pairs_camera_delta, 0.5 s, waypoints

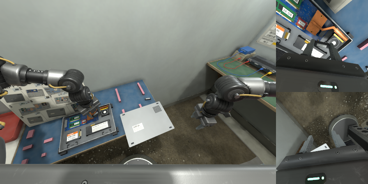R 347 179 574, 0 64 77, 5 77 -64, 62. L -281 138 627, -1 62 79, 69 -57 45, 49. Base. Head 0 50. Camera 644, 0 -64 -77

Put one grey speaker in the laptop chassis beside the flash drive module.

R: position x=+0 y=+0 z=+0 | L: position x=-13 y=+49 z=-40 rotation rx=-1.7 ry=+25.9 rz=+31.5 grip=-12 | base forward=+0 left=+0 turn_left=+0.0 | head pan=+0.0 tilt=-0.1
